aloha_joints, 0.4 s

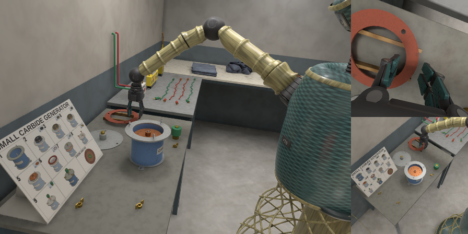R joints 127 39 7 79 -38 -50 99, 808 -580 54, 1 -1 -100, -98 19 -1, 56. Torso joints 567. Camera 698 770 660, -9 -91 -41, -99 5 10
[2.214, 0.672, 0.125, 1.371, -0.666, -0.870, 1.733, 0.50, 0.567]

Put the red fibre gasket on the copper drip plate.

[2.183, 0.673, 0.128, 1.367, -0.664, -0.846, 1.737, 0.50, 0.566]
